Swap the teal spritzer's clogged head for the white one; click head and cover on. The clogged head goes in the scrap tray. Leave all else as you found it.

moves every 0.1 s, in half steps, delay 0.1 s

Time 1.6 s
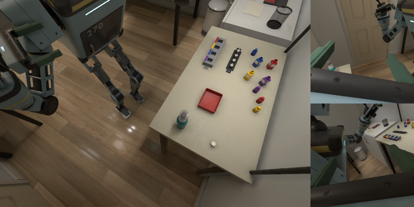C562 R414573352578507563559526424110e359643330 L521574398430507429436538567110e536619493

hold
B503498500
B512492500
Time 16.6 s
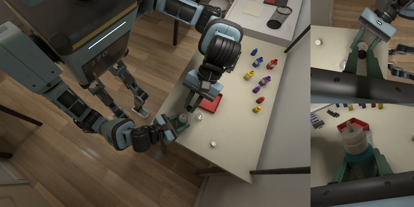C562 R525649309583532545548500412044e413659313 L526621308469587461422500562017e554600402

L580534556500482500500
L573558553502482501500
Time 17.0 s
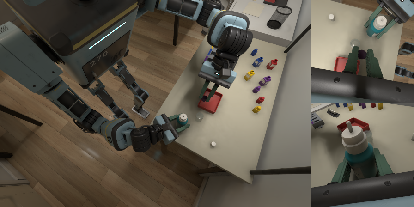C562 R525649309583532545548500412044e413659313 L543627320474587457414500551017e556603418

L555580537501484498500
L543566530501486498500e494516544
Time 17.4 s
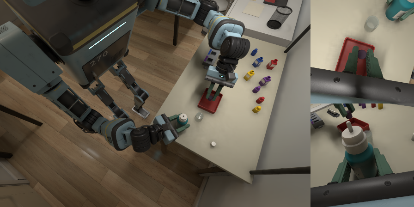C562 R525649309583532545548500412044e413659313 L554643329480587455409500541017e555609430

hold
hold
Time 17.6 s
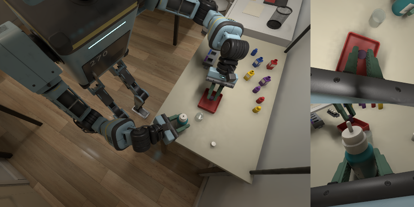C562 R525649309583532545548500412044e413659313 L556646330480587455408500540017e555609431

hold
hold
L500518497
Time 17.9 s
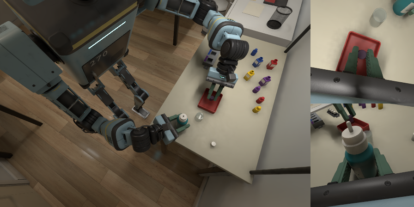C562 R525649309583532545548500412044e413659313 L556646330480587455408500539017e555609431

L501538498
L500542500
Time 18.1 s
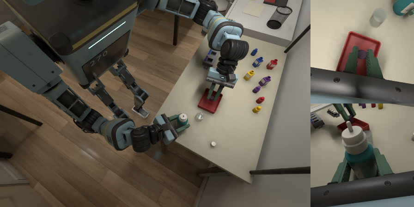C562 R525649309583532545548500412044e413659313 L556647330480587455408500540017e555610431

L500534500
L501524498
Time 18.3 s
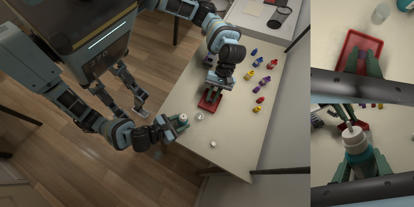C562 R525649309583532545548500412044e413659313 L556652330480587455408500540017e554612432

L501514498
L500506500
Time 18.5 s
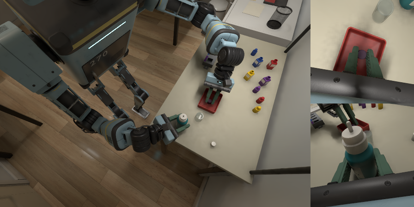C562 R525649309583532545548500412044e413659313 L556655330480587455408500540017e553613432

hold
hold
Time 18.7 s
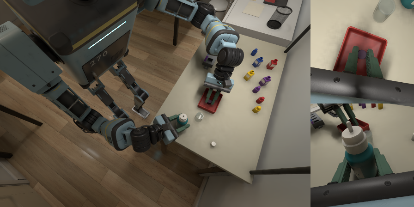C562 R525649309583532545548500412044e413659313 L556655330480587455408500540017e553613432

hold
L501502498500500500511
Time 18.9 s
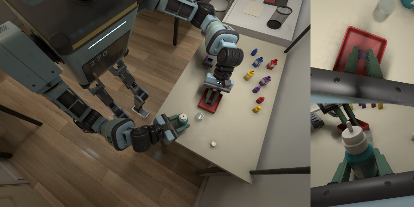C562 R525649309583532545548500412044e413659313 L556655330480587455408500540017e553613432

hold
hold
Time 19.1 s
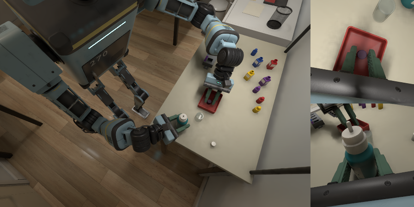C562 R525649309583532545548500412044e413659313 L556655330480587455408500540028e553613432

hold
L501486498
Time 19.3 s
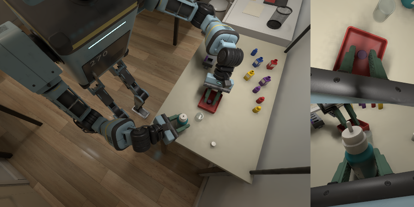C562 R525649309583532545548500412044e413659313 L556656330480587455408500540028e553613432

L500462497499500502500
L499444482497500500503
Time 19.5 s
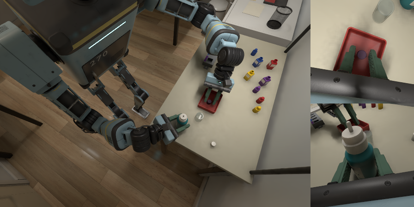C562 R525649309583532545548500412044e413659313 L556653330480587454408500540028e553613432

L497436458496500502500
L496448429496500502503e507480435
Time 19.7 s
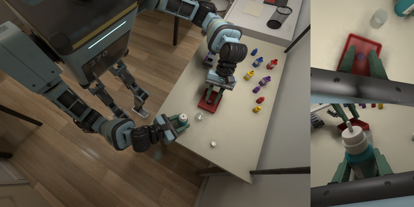C562 R525649309583532545548500412044e413659313 L556647327480586453408500540031e554611430

L494472405
L493496394496500502500
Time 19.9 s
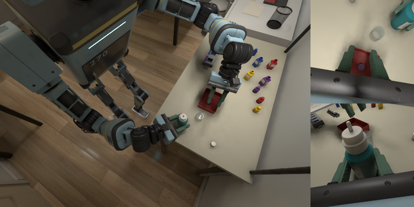C562 R525649309583532545548500412044e413659313 L555642319479585452408500540032e555609424

L492504388
L493512387496498502508
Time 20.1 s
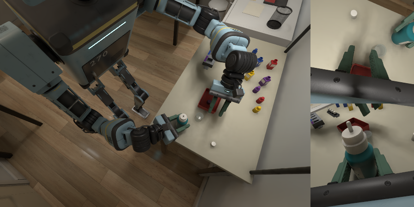C562 R525649309583532545548500412044e413659313 L554641307478585451408499540032e554609413

L492516386494498501500
L494522402496500499503
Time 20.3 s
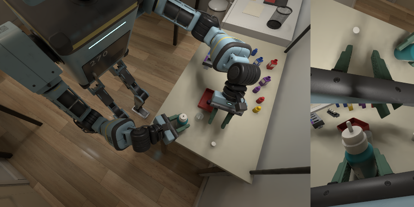C562 R525649309583532545548500412044e413659313 L553643295478584450408499539040e551608401

L497520428
L500516454497498500500
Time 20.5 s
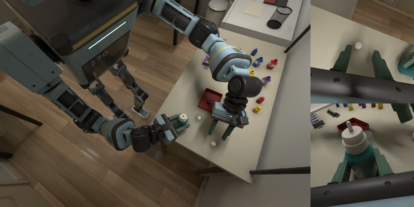C562 R525649309583532545548500412044e413659313 L552645285478583449408500540043e546608390

L501510476
L501504488
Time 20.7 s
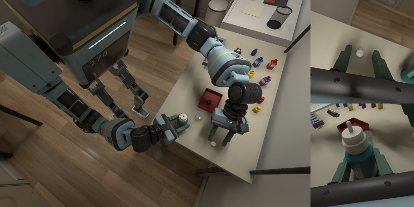C562 R525649309583532545548500412044e413659313 L551646282478583449408500539043e543607385

L502502494
hold
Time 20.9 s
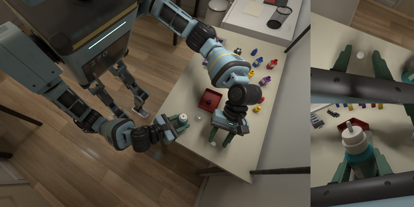C562 R525649309583532545548500412044e413659313 L552646281478583448408500539043e543607384

hold
hold
L502524501500500500494
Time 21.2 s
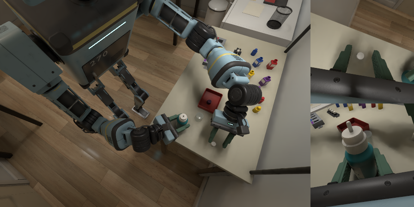C562 R525649309583532545548500412044e413659313 L552646281478583448408500539043e542607383

L500544500500500500490e496512502
L500546500
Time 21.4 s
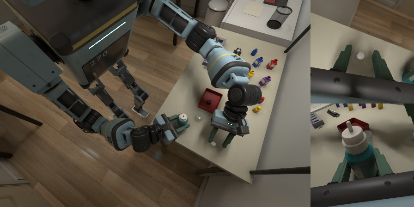C562 R525649309583532545548500412044e413659313 L552648281478583448408500539042e542607384

L500534500
L500526500
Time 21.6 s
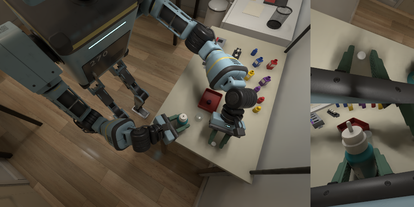C562 R525649309583532545548500412044e413659313 L552653281478583448408500539033e542609384

L500514500
L501506498
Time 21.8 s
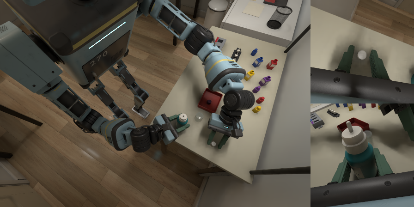C562 R525649309583532545548500412044e413659313 L551656281478583448408500539033e541610384

hold
hold
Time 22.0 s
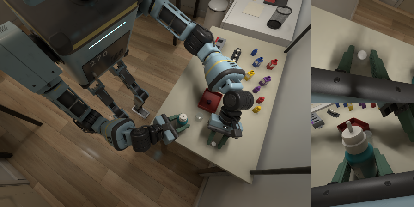C562 R525649309583532545548500412044e413659313 L551656281478583448408500539033e541610384

L500500500500500500475
hold
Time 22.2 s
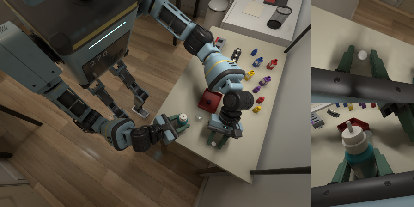C562 R525649309583532545548500412044e413659313 L551656281478583448408500539033e541610383

hold
hold
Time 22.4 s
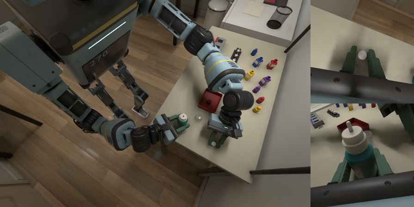C562 R525649309583532545548500412044e413659313 L551656281478583448408500539018e541610384

hold
hold
L500478500500504500500
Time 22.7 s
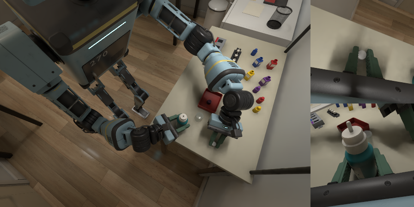C562 R525649309583532545548500412044e413659313 L551656281478583448408500539017e541610384

L499450502500508500500
L491420506500512500500
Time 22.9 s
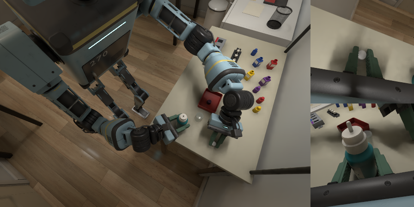C562 R525649309583532545548500412044e413659313 L551655281477583448408500540017e541610384

L480404513502516501500
L462406526502520501500
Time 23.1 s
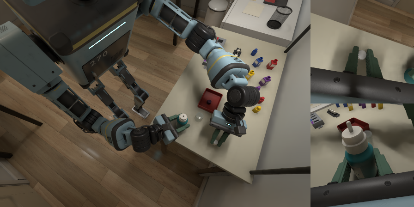C562 R525649309583532545548500412044e413659313 L550646281476583449410500544017e543607384

L444418540500520500500e527478533
L427438553500518500500e528490542
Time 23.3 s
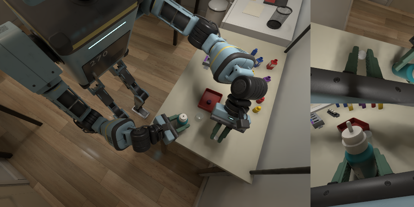C562 R525649309583532545548500412044e413659313 L547635284472583451413500550017e545603386

L417454560502518501500e524500544
L415468561502518501500
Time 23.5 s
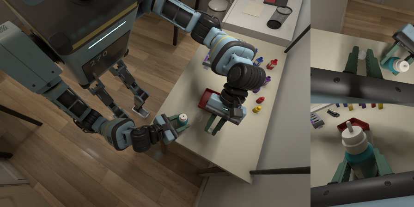C562 R525649309583532545548500412044e413659313 L539628289470583453417501555017e548602390

L418476558502516501500
L435488546502512501500
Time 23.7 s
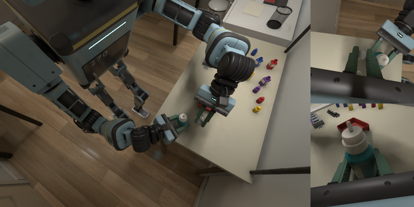C562 R525649309583532545548500412044e413659313 L530624296467583455420501561017e550602395

L454502530502508501500
L475514516500506503500
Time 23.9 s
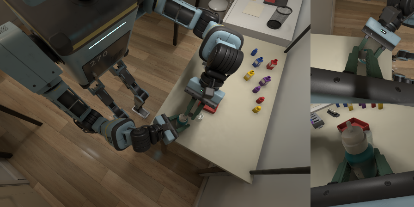C562 R525649309583532545548500412044e413659313 L523622301465583457423501564016e551604398

L491522506
L500520500
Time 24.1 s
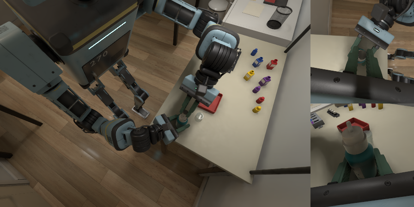C562 R525649309583532545548500412044e413659313 L520623303463583458425500566016e551605399

L501514498
hold
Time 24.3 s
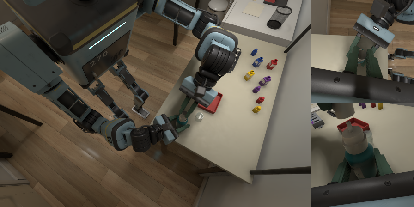C562 R525649309583532545548500412044e413659313 L520625304463583458425500566016e551606399

hold
hold
